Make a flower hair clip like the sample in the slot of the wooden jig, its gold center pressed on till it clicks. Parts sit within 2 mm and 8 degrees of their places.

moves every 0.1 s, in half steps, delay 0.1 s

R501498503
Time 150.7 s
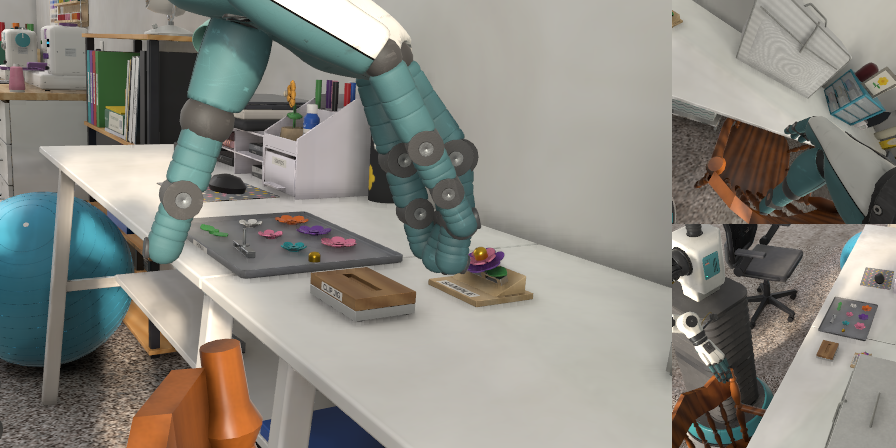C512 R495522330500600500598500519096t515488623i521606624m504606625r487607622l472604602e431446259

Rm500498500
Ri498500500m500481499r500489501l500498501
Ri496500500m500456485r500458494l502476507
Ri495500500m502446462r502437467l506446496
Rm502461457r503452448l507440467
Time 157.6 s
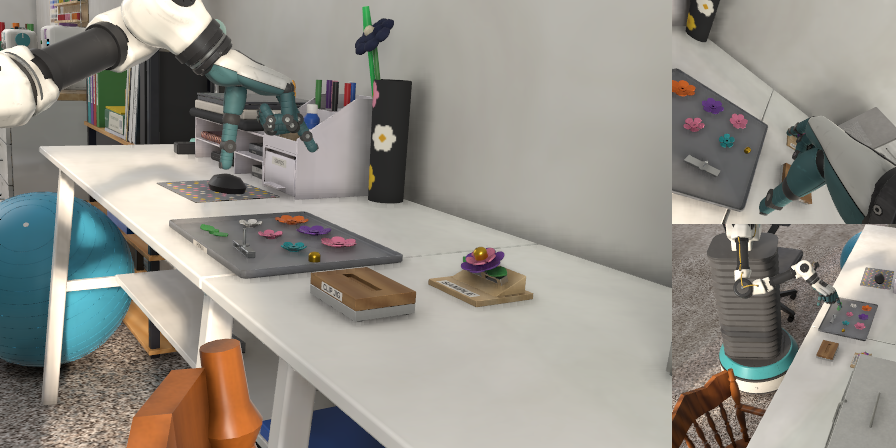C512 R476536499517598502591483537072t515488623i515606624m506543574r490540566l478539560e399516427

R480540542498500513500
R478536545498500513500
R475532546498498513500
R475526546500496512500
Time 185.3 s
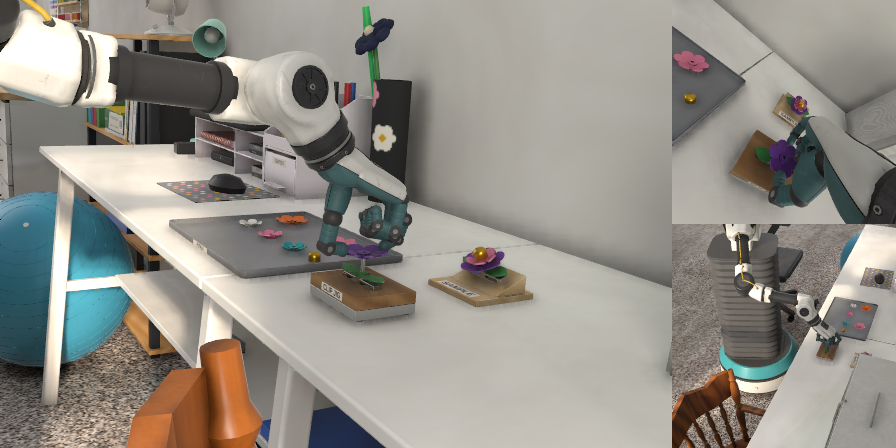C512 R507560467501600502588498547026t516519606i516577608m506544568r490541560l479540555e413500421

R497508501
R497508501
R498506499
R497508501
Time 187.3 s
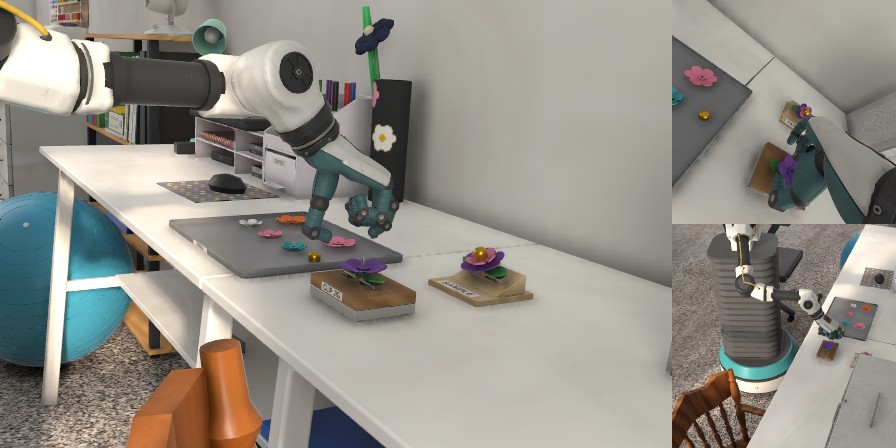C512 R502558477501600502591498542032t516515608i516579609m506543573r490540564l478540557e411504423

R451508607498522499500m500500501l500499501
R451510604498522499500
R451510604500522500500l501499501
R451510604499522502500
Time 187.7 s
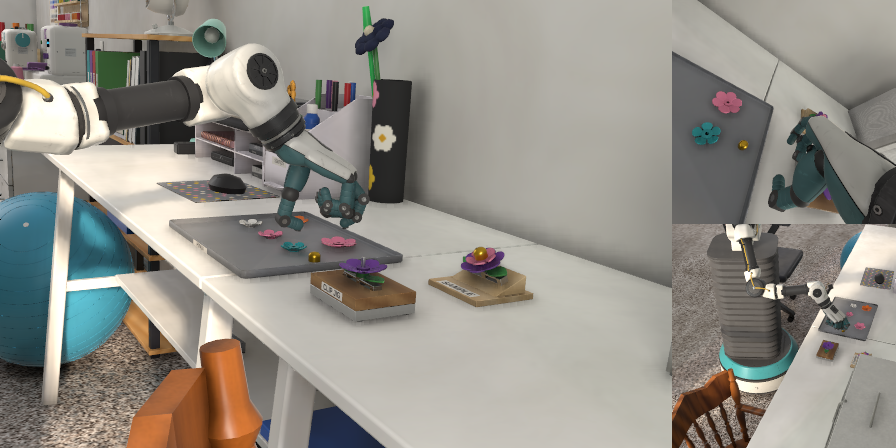C512 R493560498501600501596499528032t516515608i516579609m506543574r490540565l478539559e404519442

R451512604499522502500r500500501
R451512604497522501500
R452510602497522501500
R454512604498522499500
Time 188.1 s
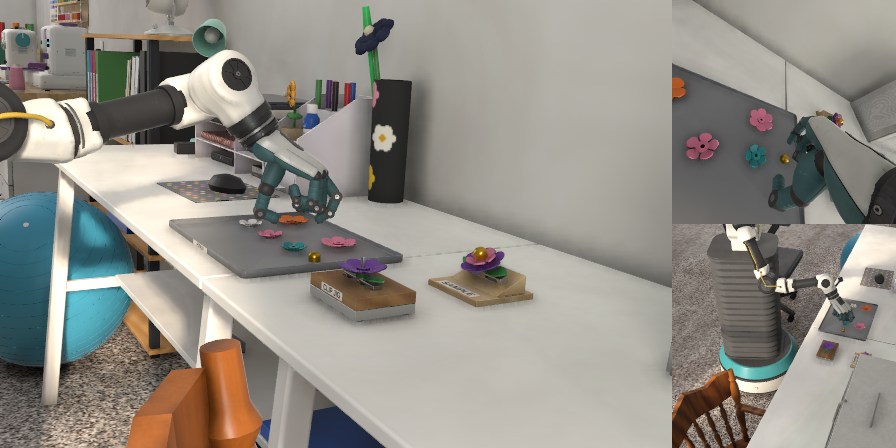C512 R484562518500600501599500513032t516515608i516579609m506543574r490540566l479539560e395526466

R453514601500522500500
R459518588500518500500
R466520571500516500500
R479522543
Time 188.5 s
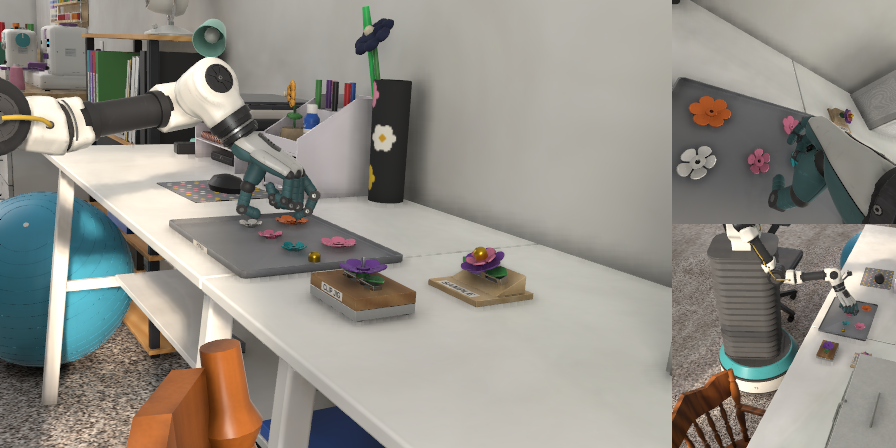C512 R476566537500600500600500499032t516515608i516579609m506543574r490540566l479539560e388525487

R486520522500504500500
R496512507
hold
hold
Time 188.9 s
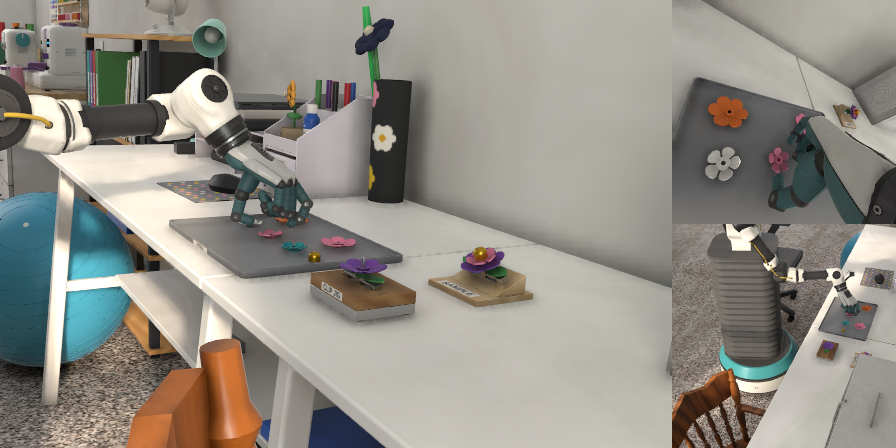C512 R474570541500600500600500496032t516515608i516579609m506543574r490540566l479539560e386524492

hold
R498504499t500503498i500496499
R497512498t500502500i500497500r500501499
R497518498t500502499i500497499r500501500
R498514499t501503499i501498499
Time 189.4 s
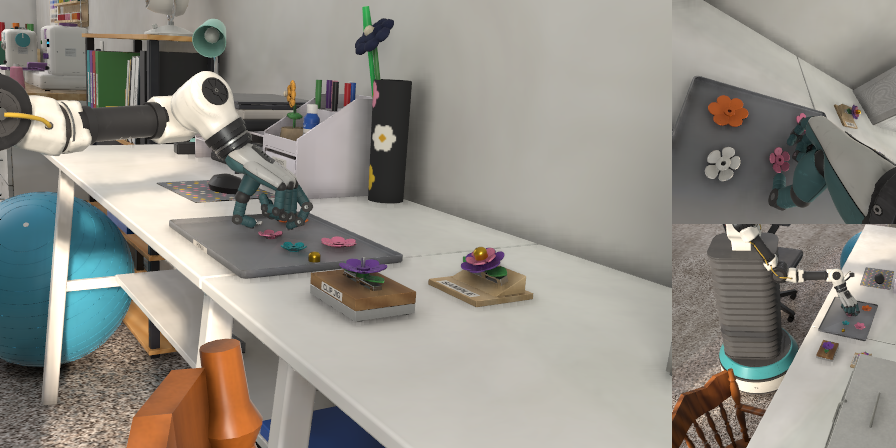C512 R474571541500600500600500496028t516517607i516577608m506543574r490540566l479539560e386524492

R498508499t501501499i500499499
hold
hold
R497496501
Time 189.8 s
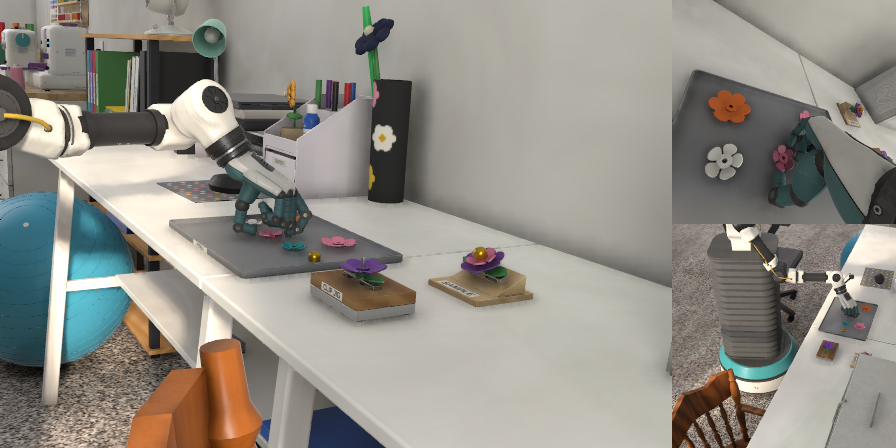C512 R474574541500600500600500496026t516518606i516575607m506543574r491541566l479539560e386524492

hold
Rt500505500i500495501
hold
Ri501495500
Ri501495500
Rt500498500i500498499
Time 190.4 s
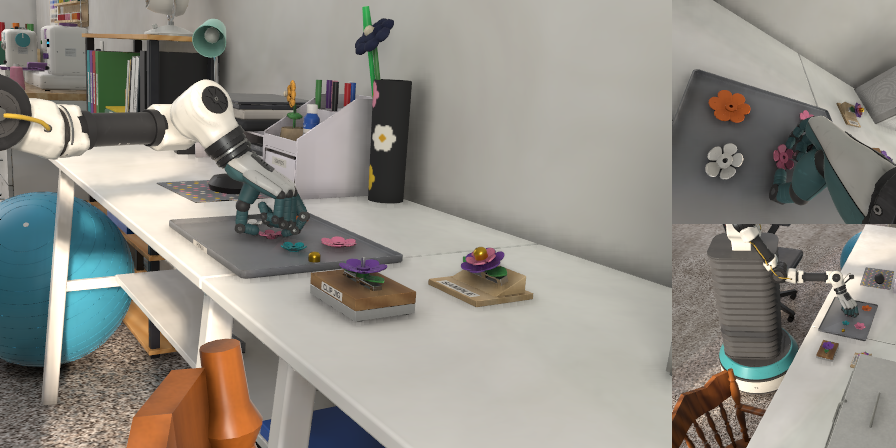C512 R474574541500600500600500496020t516522607i517571608m506543574r491541566l479539560e386524492

Rt500500499i500497498m500500499r500500498l500500499
Rt501504499i501496498m500500497r499500497l500500497
hold
R498490499t500505499i500496499m500500497r500500497l501500497
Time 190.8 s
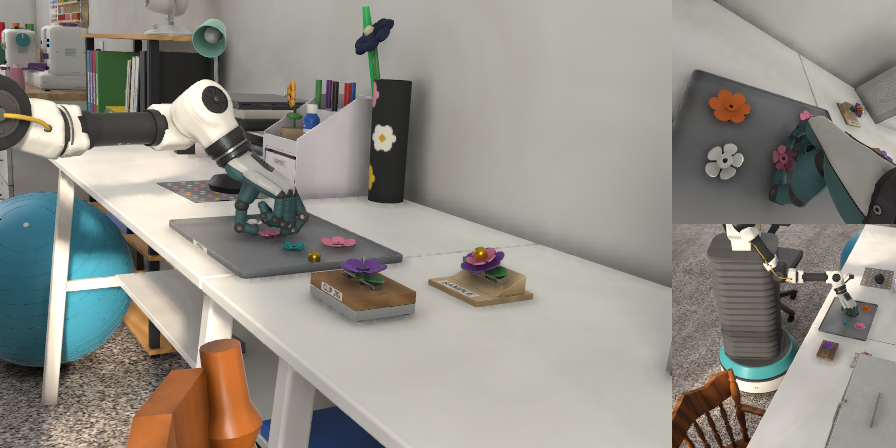C512 R474574541500600500600500496019t517522606i517568607m506544573r490541564l479539558e386524492

R498478499t500503499m500500497r500500497
R504464486t500503499m500500497l500501498
R513454466i501495499m500500497r500501498
R526456438500502500500
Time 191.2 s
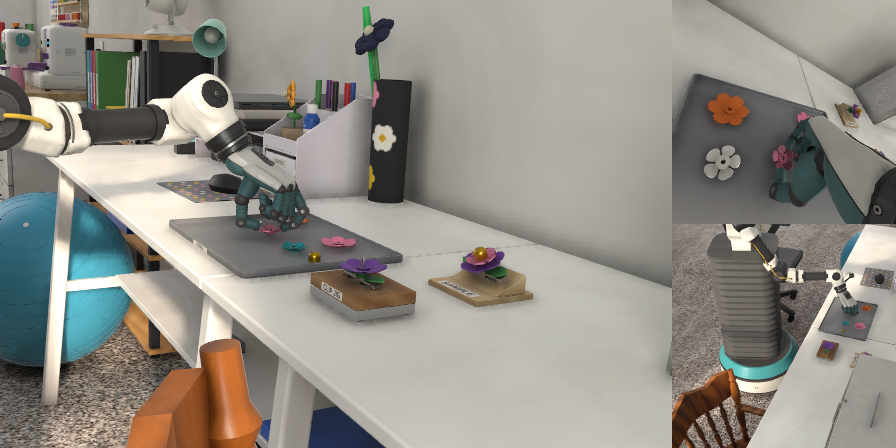C512 R474571540500600500600500496018t517523606i517568607m506544569r490540561l479539555e386524491

R536462416500504500500
R543470402
R544474397500504500500
R544478397500504500500
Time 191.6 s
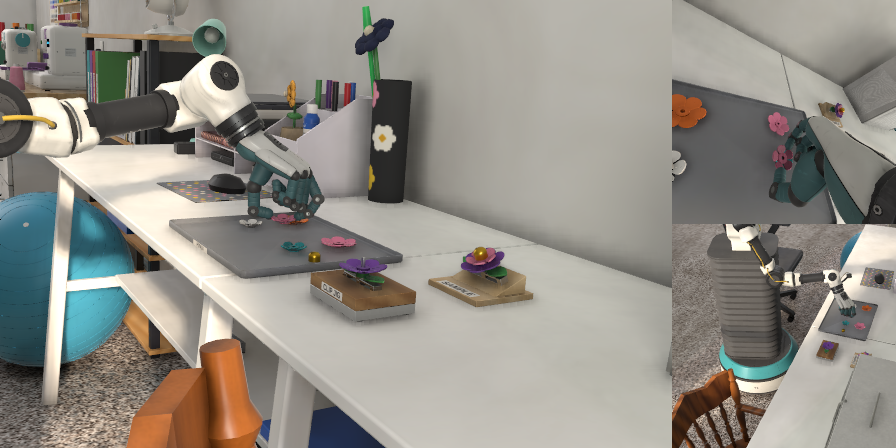C512 R481564526500600500600500495018t517524607i517569608m506544567r490541560l479540554e391526480

R544478397498506499500
R544478397
R545478395500504500500
R545478395500504500500
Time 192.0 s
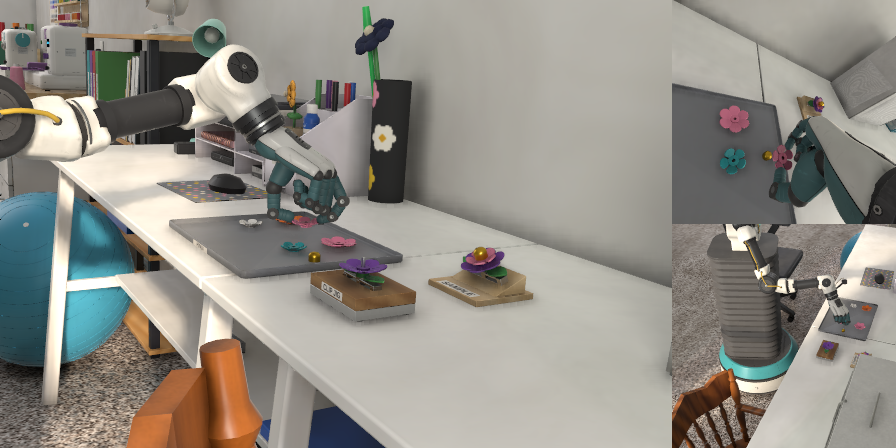C512 R490560506500600500600500492018t517524607i517569608m506544567r490541560l479540554e399525463

R546478396500506500500
R544480397
R544480397500504500500
R541486405500504500500
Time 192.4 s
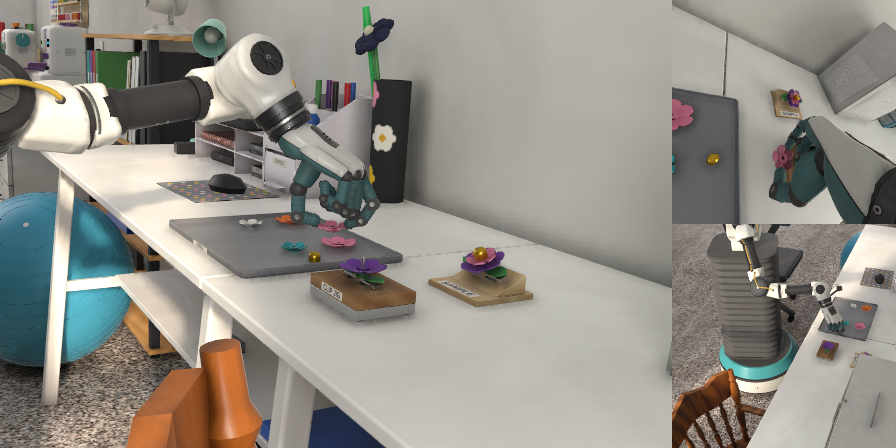C512 R499557485500600500599500489018t517524607i517569608m506544567r490541560l479540554e406518445

R536494416
R525502440
R514508464498502499500
R503510485
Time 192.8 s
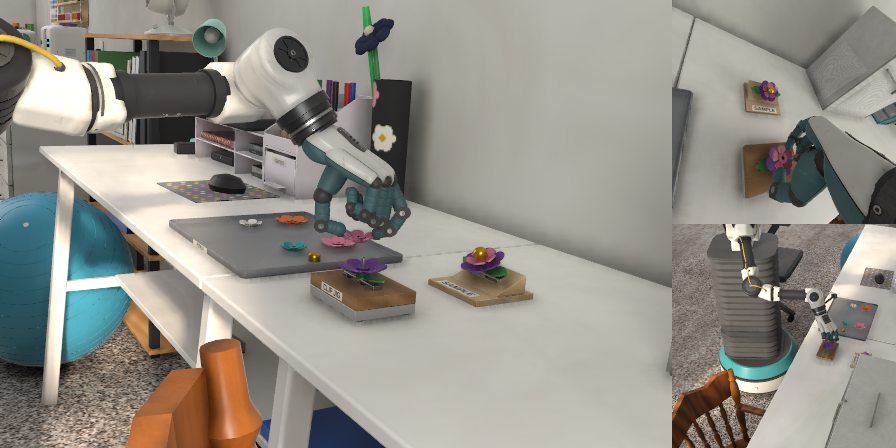C512 R506556470499600500599501487018t517524607i517569608m506544567r490541560l479540554e411510433

R499506494
hold
hold
hold
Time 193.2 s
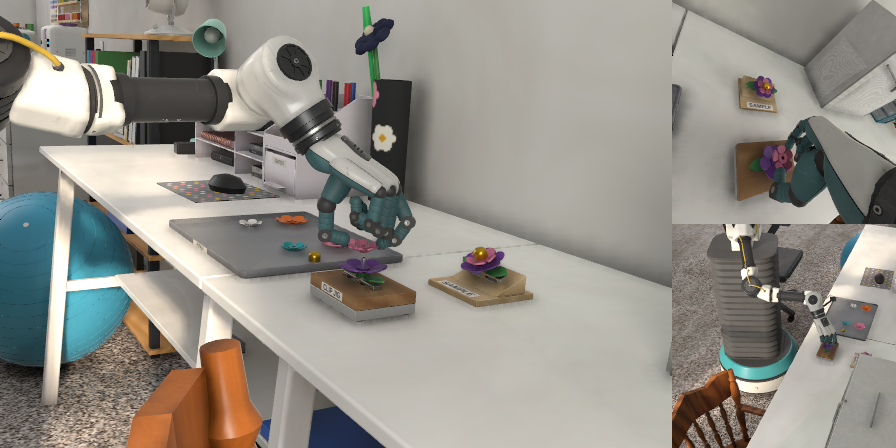C512 R507558467500600500599500486018t517524607i517569608m506544567r490541560l479540554e411510432

R499498502499498502500
R499500502494494506500
R499504502493494507500
R499506502
R499506502
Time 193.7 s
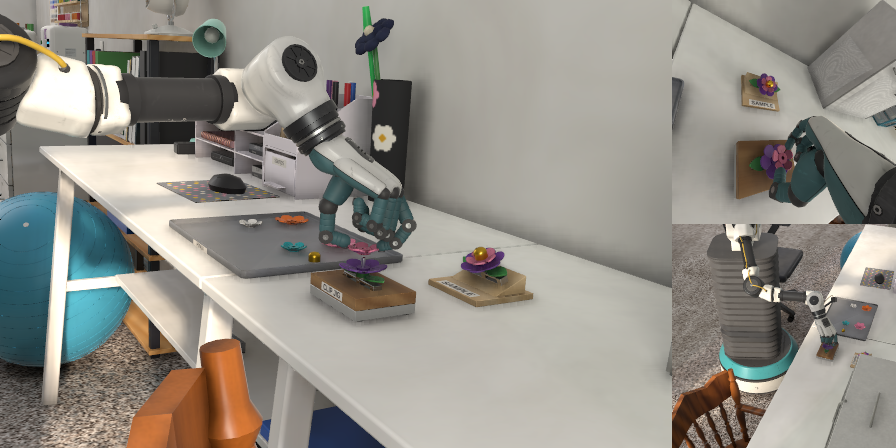C512 R507559467496600496599503489018t517524607i517569608m506544567r490541560l479540554e411510434

R498506499
R498506499
R497508501
R497506501
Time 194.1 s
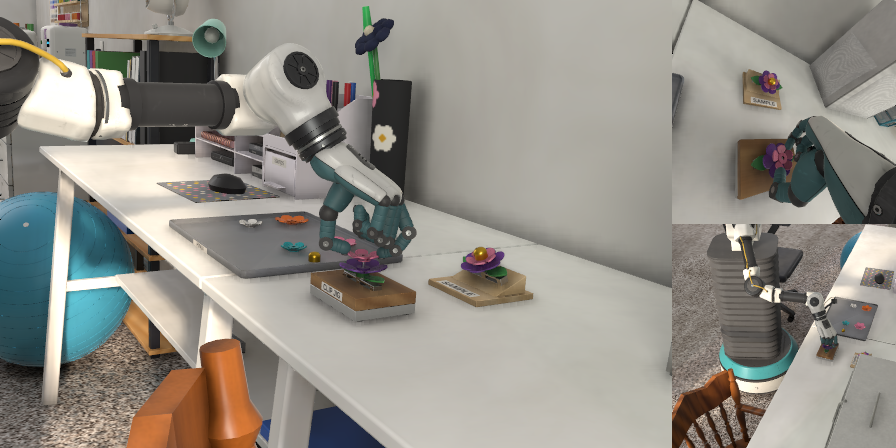C512 R507561467496600496599503489018t517524607i517569608m506544567r490541560l479540554e411511436

R497506501
R497504501
R497502501
hold
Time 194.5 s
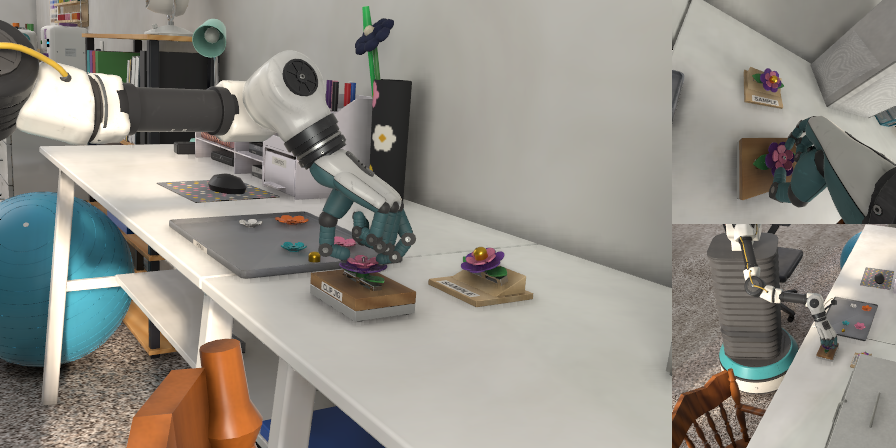C512 R507563467496600496599503489018t517524607i517569608m506544567r490541560l479540554e411512437

hold
Rt499501499i500497499
R497494501t500499500i500499500
Rt500498500i500502500
R497490501t500495501i500505500
R497482501t500496500
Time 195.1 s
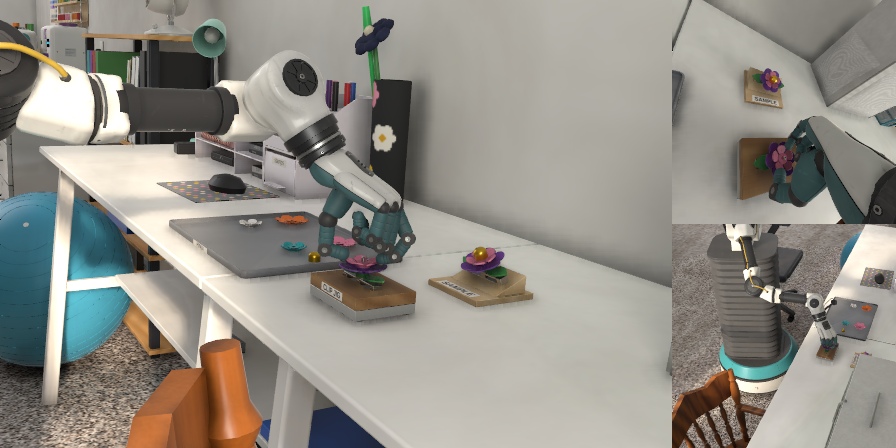C512 R507563467496600496599503489019t517522607i517569608m506544567r490541560l479540554e411512436

R496472507t499499500i499503500m500500503r500500502l500500502
R489472528500498500500m500500505r500499504l500499503
R479476553500494500500m500500505r500499504
R469490580501486498500m500500504r500499503l501499502
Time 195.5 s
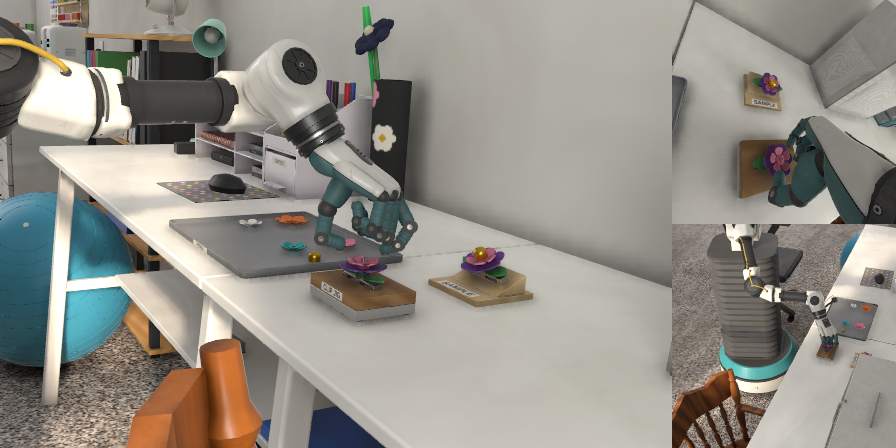C512 R507559469496600496599503489024t516520607i516574608m506543570r490541562l478540556e411511436

R465502594502482497500r500500502l500500502
R462514602504478498500l500500502
R464518603504478498500m500500501
R465520601504478498500r500500501
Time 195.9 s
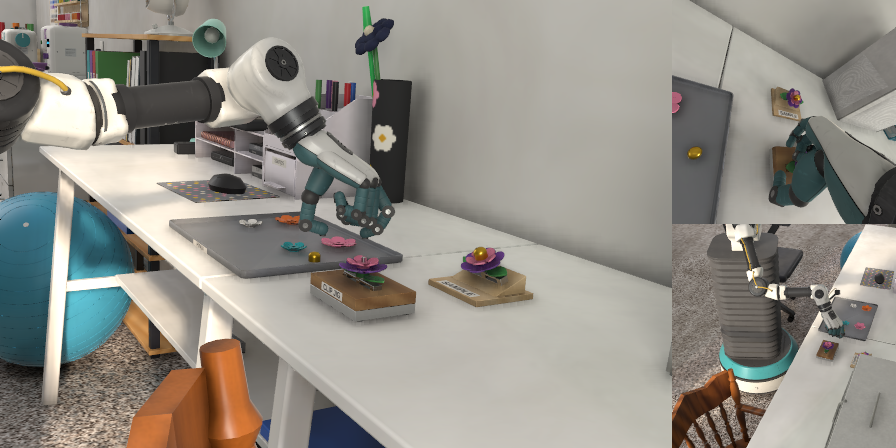C512 R501559485498600497600502500024t516520607i516574608m506543573r490540565l478539559e407517446

R464522596504480498500
R467524583504482498500
R472526568504484498500
R483524544
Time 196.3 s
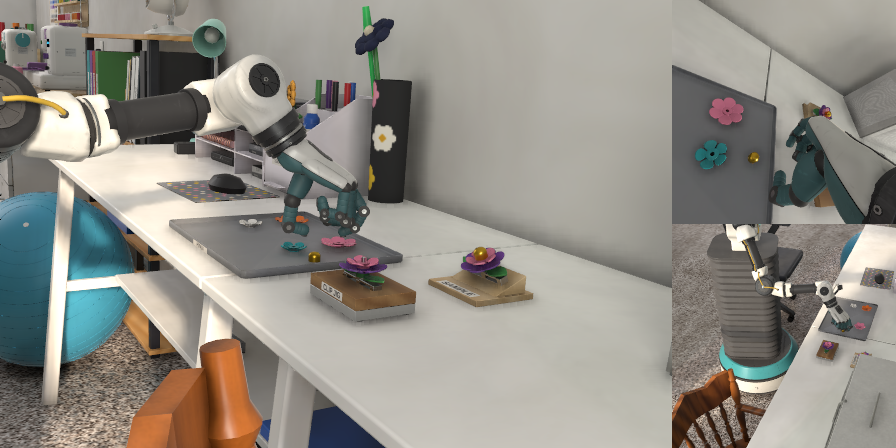C512 R494564504499600499599501514024t516520607i516574608m506543574r490540566l478539560e402523458

R491522521
R496512507
R497502501500500500500
hold
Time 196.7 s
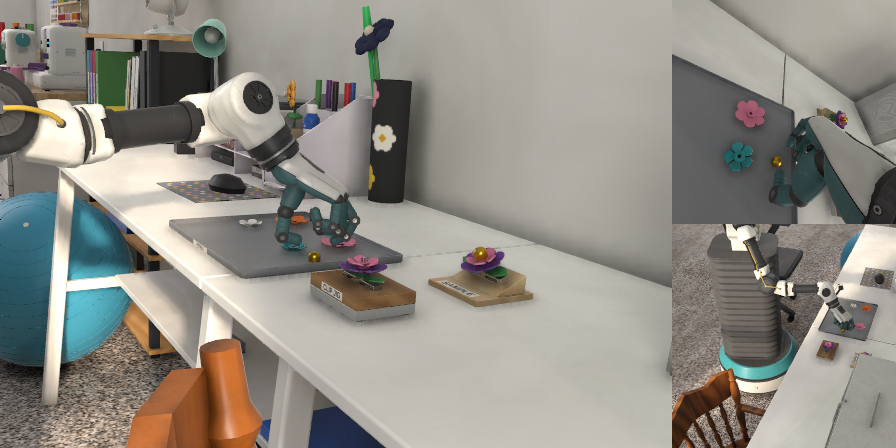C512 R493569510500600500598500518024t516520607i516574608m506543574r490540566l478539560e400524463

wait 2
R498500499t501506500i501495500
R498506499
R497516498i501494500
R497520498
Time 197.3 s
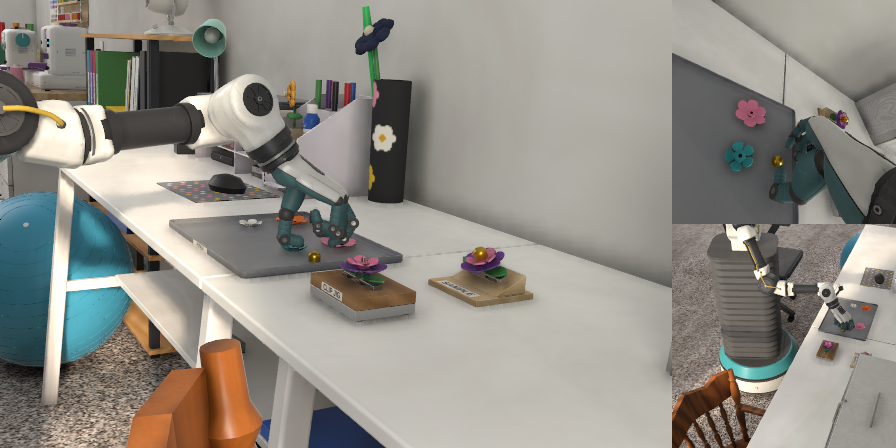C512 R493570510500600500598500518018t517524607i517570608m506543574r490540566l478539560e400524463

R497518498
R498510499t500501500
Rt500500499i500498499m500500499r500500499
Rt500501500i500500499m499500500r499500500
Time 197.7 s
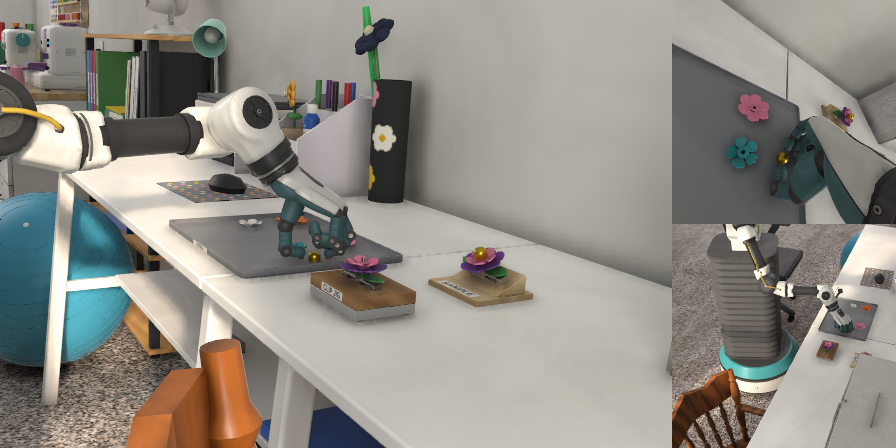C512 R492574510500600500598500518014t517526607i518567608m506543574r490540566l478539560e399524464

R499496502t500501500
Ri500501500m500500501
hold
Rt500505500i500496501r501500500
hold
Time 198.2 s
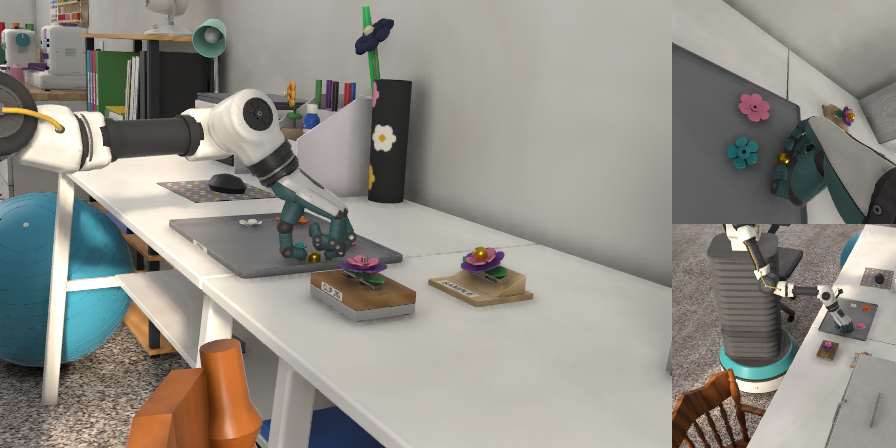C512 R493574510500600500598500518013t517528607i518567607m506543574r489540566l478539560e399524464

Ri500495500
Ri501494500
hold
Rt500499499i500499499m500500499
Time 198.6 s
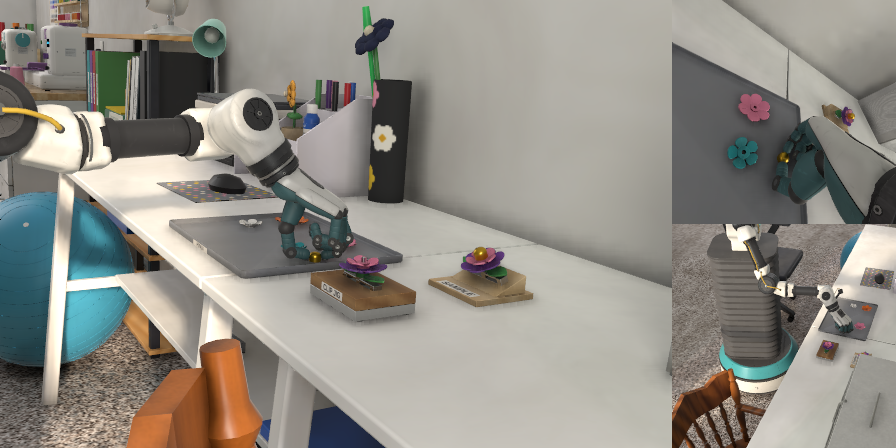C512 R493574510500600500598500518006t517532607i518561609m506543574r490540566l478539560e399524464

Rt501502497i500498497m500500498r500500498l501500498
Rt501505497i501496497m500500497r500500497
R498490499m500500497l501500497
R497478498t501505498i501494498m500500497r500500497
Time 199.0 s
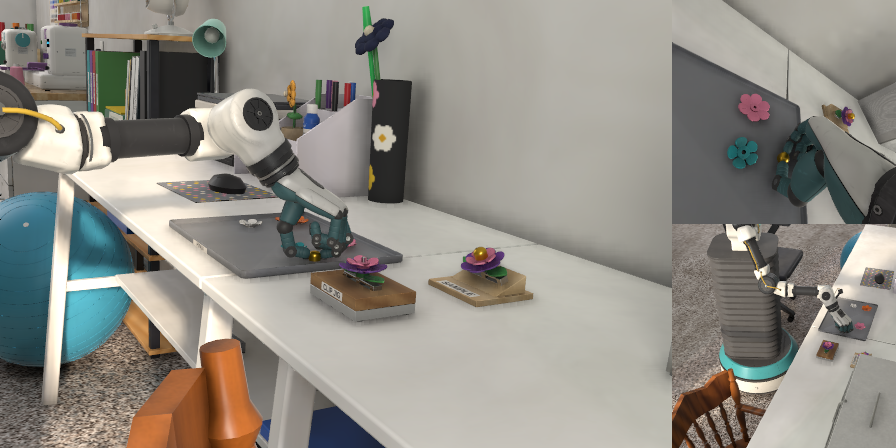C512 R493574510500600500598500518005t518532605i518560607m506543572r491540564l479539558e399524464

R502462487m500500497r500500497l501500497
R509452468m500500497
R518450443t500505498m500500497r499500497l500500498
R527454419m500500497l500500498
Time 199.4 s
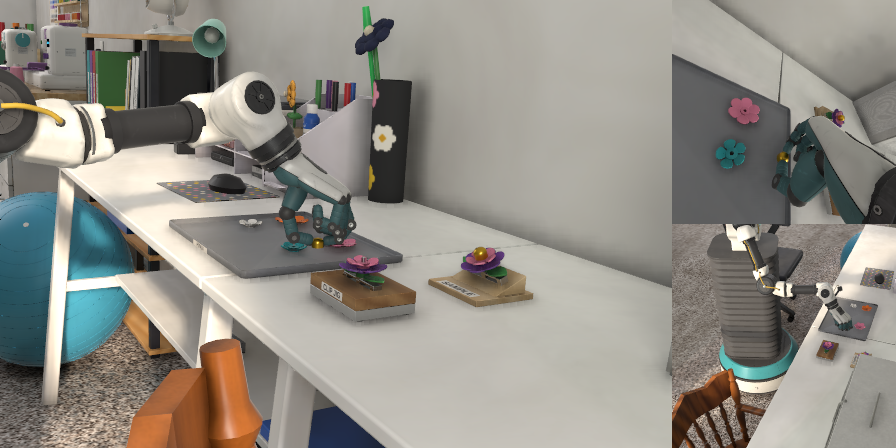C512 R494567506500600500598500518004t518533606i518560608m506543568r491540561l480539555e400524461

R531458405500502500500m500500497r500501497
R533462399m500500497l500501498
R533466399500502500500
R534468398500502500500i501493497m500501498r499501499
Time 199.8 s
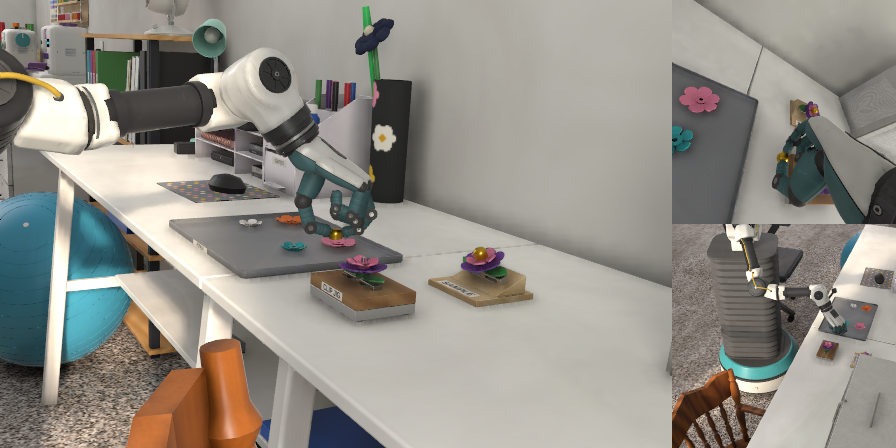C512 R500560488500600500599500517004t518533606i518560608m506543564r491541558l479540552e406518444

R533474407
R529482416500502500500m500501499r500501499l500501499
R520494437
R511504462
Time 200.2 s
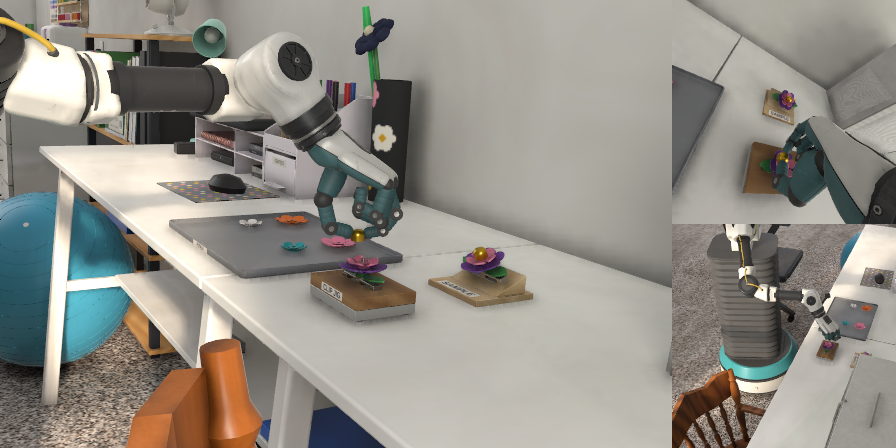C512 R507557470500600500599500516004t518533606i518560608m506545563r490542557l478541551e411507428

R504510483r499501499l500501500
hold
hold
hold
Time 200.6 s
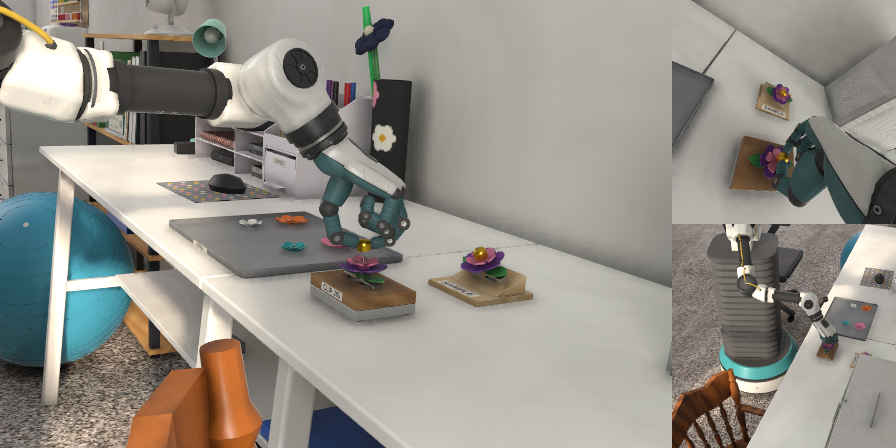C512 R508558467500600500599500516005t518533606i518560608m506545562r490543556l478542551e411505425

hold
R497498501499500502500
R497502501498500506500
R497504501498500506500
R499506502
R497508501499500502500
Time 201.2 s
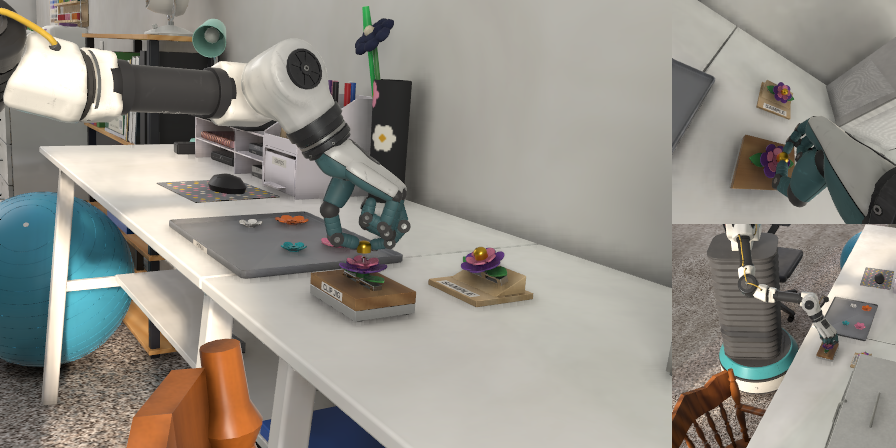C512 R508559467497600499599503516005t518533606i518560608m506545562r489543556l478542551e412506427

R497508501
R498506499
hold
hold
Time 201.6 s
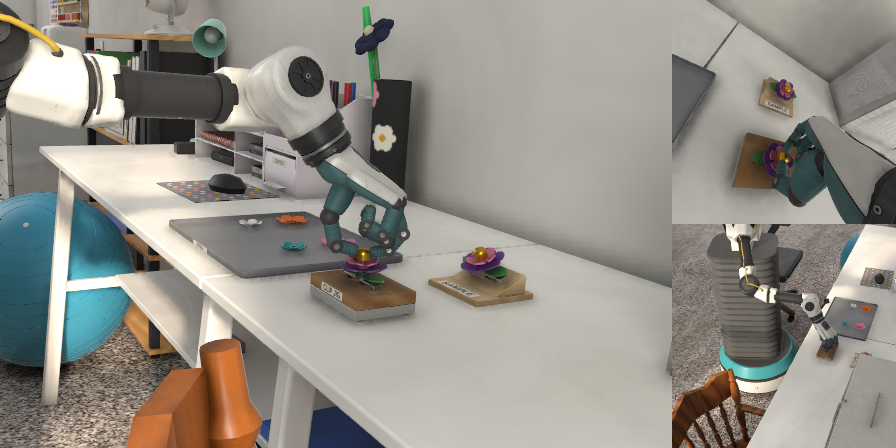C512 R508561467496600499599504516005t518533606i518560608m506545562r489543556l478542551e412507428

hold
R497496501t500503499i501495498
R497494501t500501499i500498499
Rt500499500i500501500
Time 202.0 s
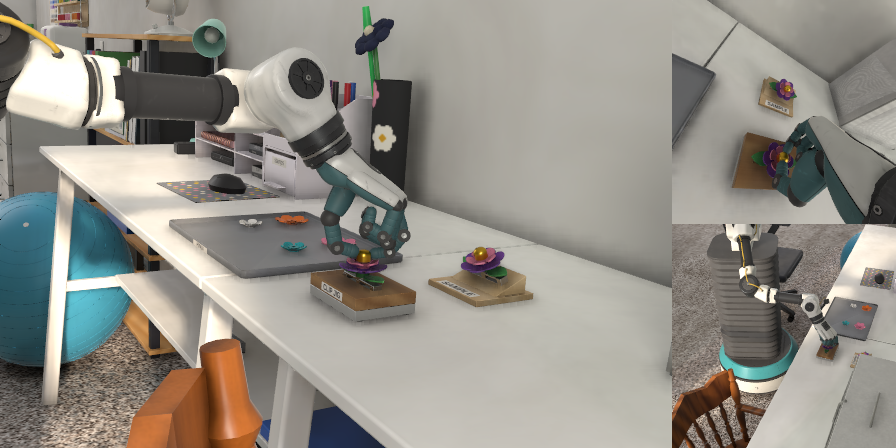C512 R508561467496600499599504516005t518533606i518560608m506545562r489543556l478542551e412507429

R497492501t500497500i500503500
R497486501501500498500t500496501i500503499
R497478501501500496500i500502500
R497476501502500494500t500499500i500502500m500499504r500498502l500499501
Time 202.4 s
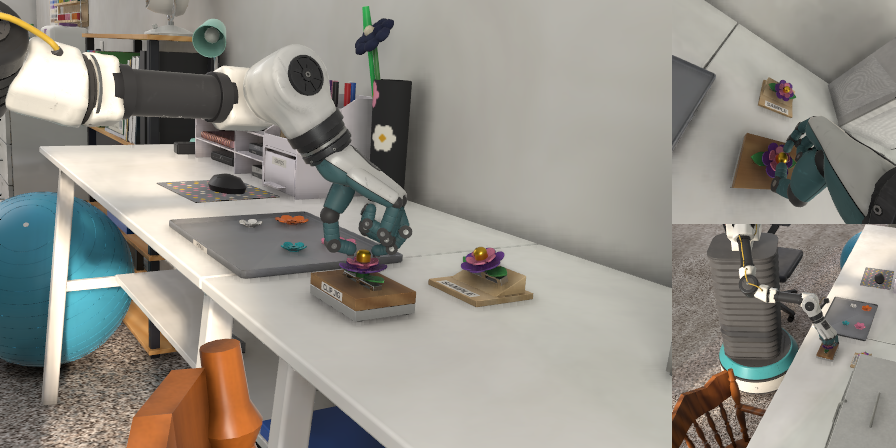C512 R508560467497600499599503516010t518529607i518563608m506545562r489543556l478542551e412506428

R497478501502500494500m500498507r500498506l501498505
Rm500498507r500500505l500499503
R497492501m500500506r500500503l501498503
Rm500501505r500500502l501498503
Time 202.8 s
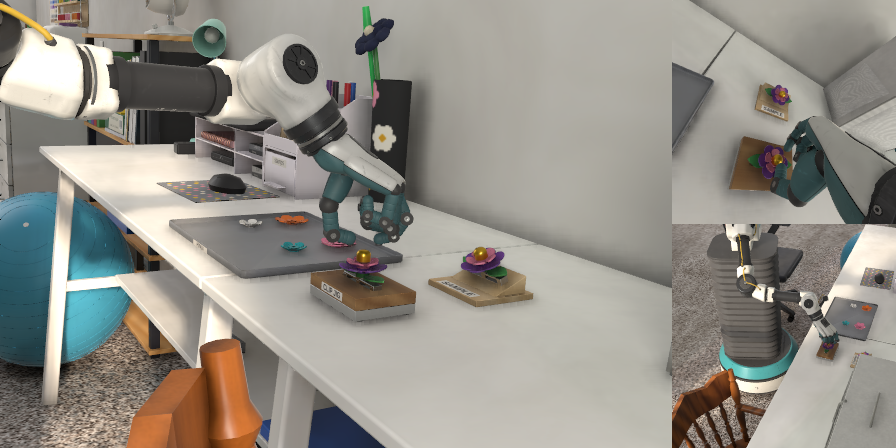C512 R508557467500600500599500516010t518529607i518565608m506543569r490541561l478540555e412505425

Rt499500500r500500502
Rr500500502
Rt499505500i500495500m500500501r500499503l500501503
Rt500505500l500501502
Ri500495500r500500502
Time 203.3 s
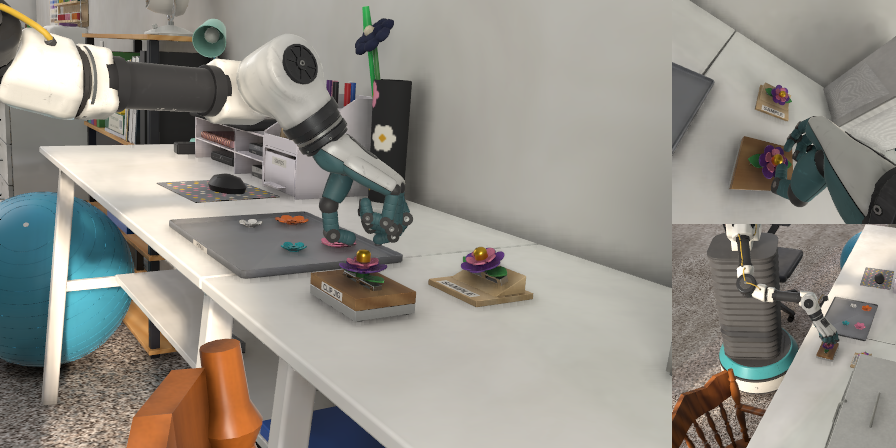C512 R507557467500600500599500516009t517530607i518564608m506543574r490540564l479538558e412505425

Rt500502500i500495500
Ri500495500
Rt500502500i501495500
Rt501503500i501495500
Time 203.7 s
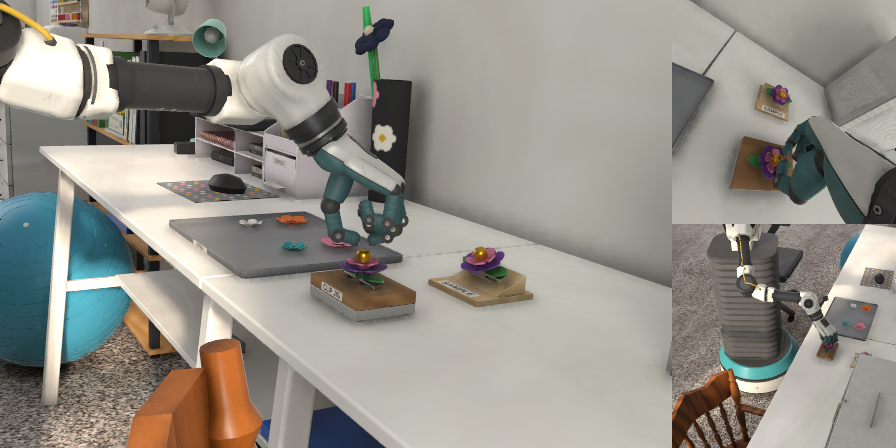C512 R507557467500600500599500516001t517534607i518557608m506543574r490540566l478539560e412505425

Rt500503500i500495500
Rt500503500
Rt500503499
R499498502t500504499i500499499
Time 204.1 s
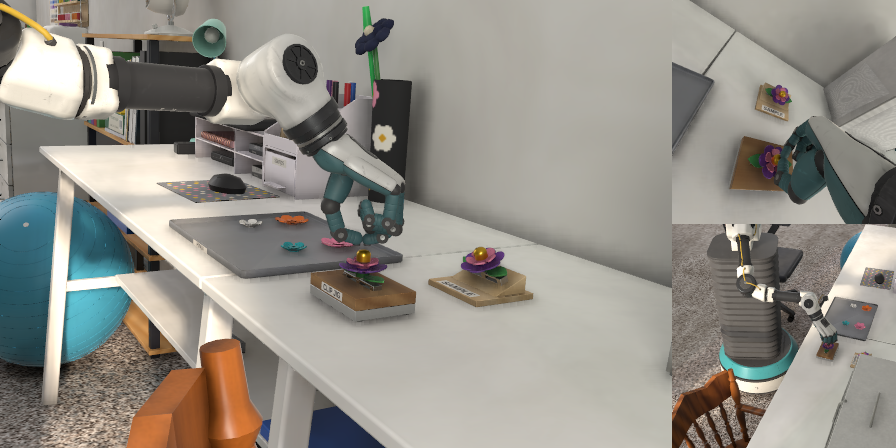C512 R507557467500600500599500516000t518537607i519552608m506543574r490540566l478539560e412505425

R502504501t500505500
R502510501t500500499i500498498
R500516500t501501498i501497498m500500498r500500498l501500498
R497518501m500500497r500500497l501500497
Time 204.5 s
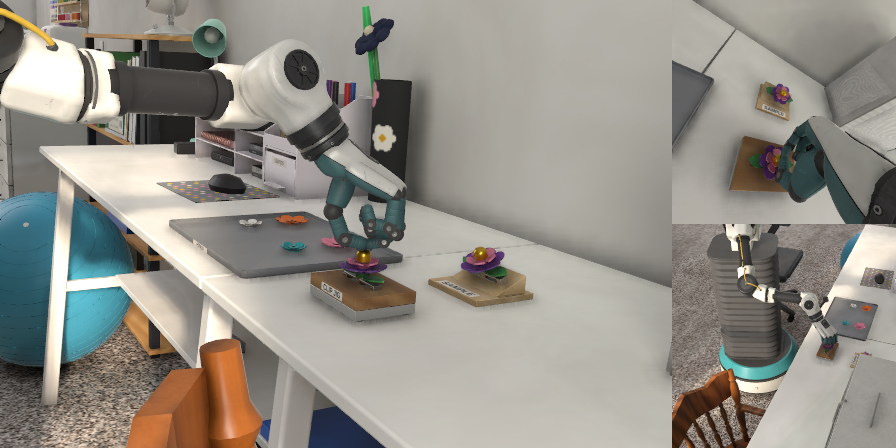C512 R508559467500600500599500516000t517540606i519552608m506543574r490540566l478539559e411506426

R496522499t501504498i501496498m500500497r500500497
R494528498t501506498i501494498m500500497r500500497l500500497
R494532498m500500497r500500497
R494534498m500500497r500500497l501501498
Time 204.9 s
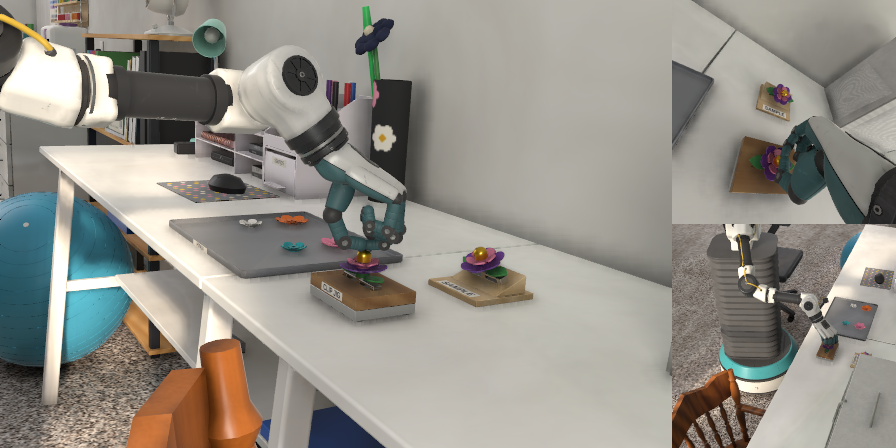C512 R508560467501600500599499516000t518539604i520551606m506543571r490540562l479539556e411507427

Rm500500497r500501497l501501498
R492534497m500500497l500501498
Rm500500497r500501497l500500498
Rm500500497l500501498
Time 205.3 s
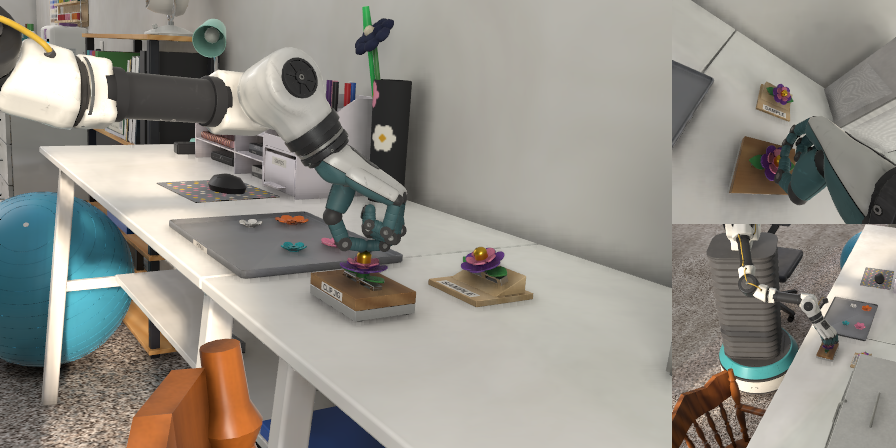C512 R509560467502600501599498516000t518539604i521551605m506544566r490541559l479540553e411507428

R491530499
R491518499t500501501i499499500m500500501r500500501l500500501
R493500500t500492503i498509502m500500506r500499506l501497503
R494468501t499487503i497517503r500499505l500499504
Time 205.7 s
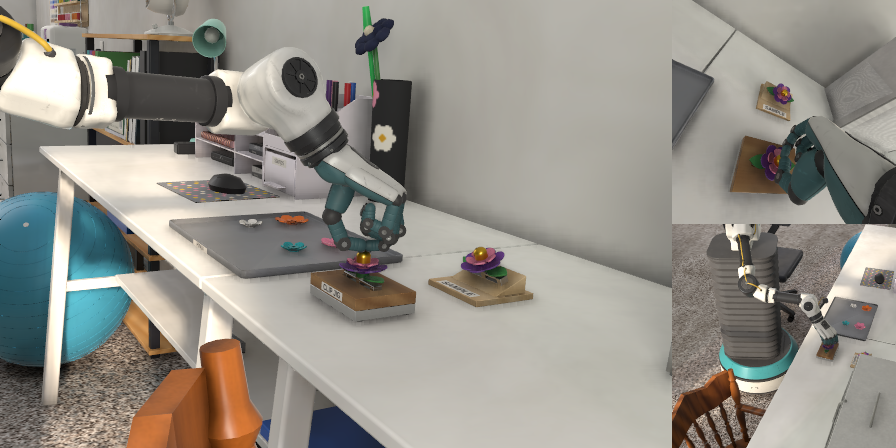C512 R508560467501600501599499516000t518539603i520551605m506543565r490541558l478541552e411507428

R497434505t500485504i497519503m500500506l500499503
R496408517t500490502m500500505r500500502l500500502
R495406530t500496500i499504500r500500502l500500502
R496414543r500500502
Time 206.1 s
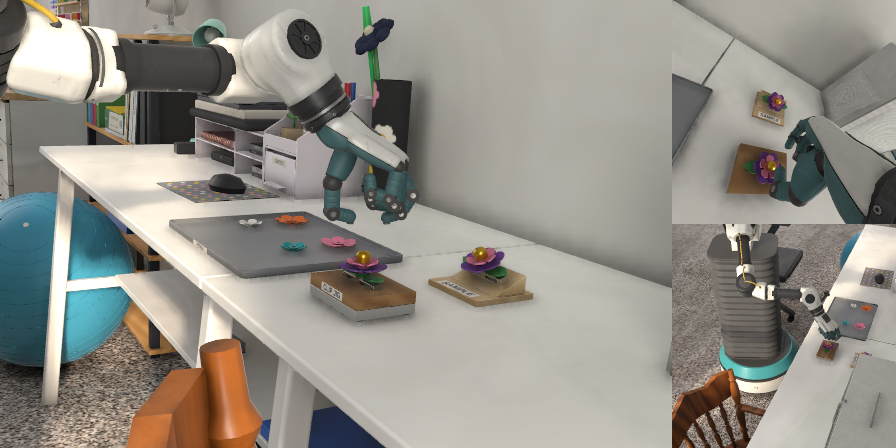C512 R508551468500600500599500516017t517525607i517570608m506543572r490540562l478539556e413502423

R498426547i500499500r500500502l501500502
R498444539r500500502
R497462527l500500502
R497480512l500500501
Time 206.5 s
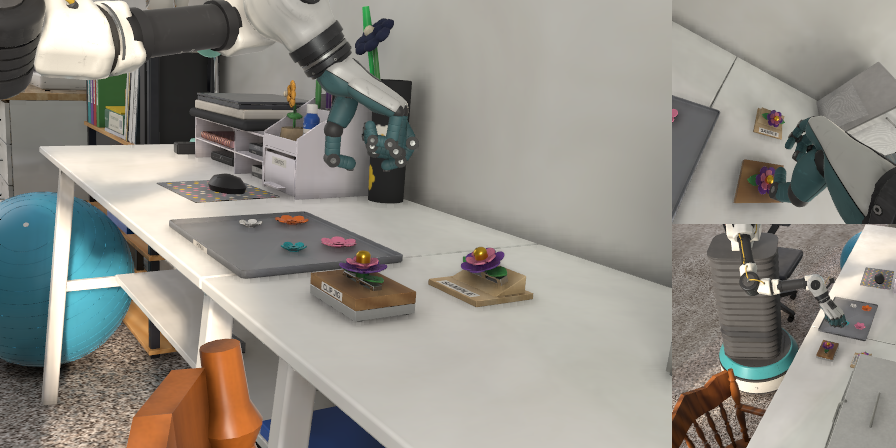C512 R508536476500600500599500516018t517524606i517569608m506543574r490540565l479539559e417500427

hold
hold
hold
hold
